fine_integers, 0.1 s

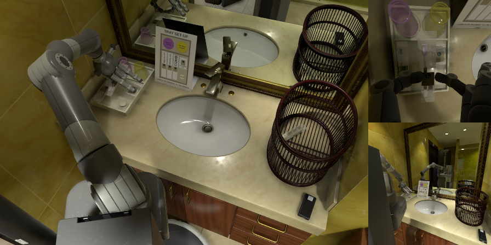R 770 77 124, 13 -20 -97, -57 -81 9, 25, tips 0 -26 158, 30 121 161, 0 22 160, -30 121 160. Base. Camera -277 -169 1184, 57 -3 -82, -12 -99 -5
77025,7736,12399,28378,-8823,2748,2455,0,-2615,15783,3034,12077,16055,0,2170,16022,-3034,12099,16036,0,0,0

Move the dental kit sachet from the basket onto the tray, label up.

78867,10814,9438,29411,-8545,1797,2226,0,-2609,15690,3034,12306,15845,0,2001,15890,-3034,12338,15813,14,-1,-4
